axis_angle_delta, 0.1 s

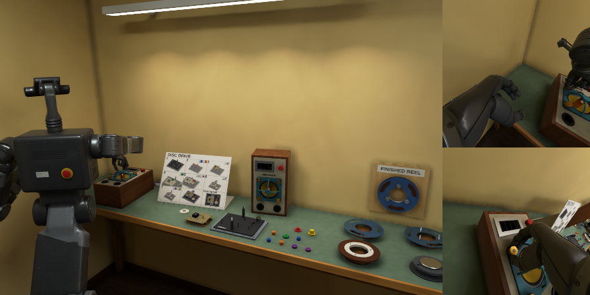R 559 -125 154, 0 0 -100, 29 -96 0, 17, tips 11 31 124, 23 63 125, 6 64 126, -10 42 56, -22 41 51. L 404 131 221, 24 -66 -71, -94 -35 0, 29, tips 15 -25 124, 24 -68 125, 6 -69 126, -10 -40 66, -21 -39 60. Base. Camera -1505 -610 836, 96 -7 -26, -8 -100 -2

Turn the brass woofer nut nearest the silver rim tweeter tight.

right position: -0.1 0.0 0.2; rotation: 0.00 0.00 1.00 13.0; gripper: 2.0; thumb: 0.1 -0.1 0.0; index: 0.0 0.2 0.0; middle: 0.0 0.2 -0.1; ring: 0.0 0.0 0.0; little: 0.0 0.0 0.0
left position: -0.1 0.0 0.0; rotation: 0.49 -0.87 -0.04 0.1; gripper: 2.9; thumb: 0.0 0.1 0.0; middle: 0.0 0.0 0.0; ring: 0.0 0.0 -0.1; little: 0.0 0.0 0.0
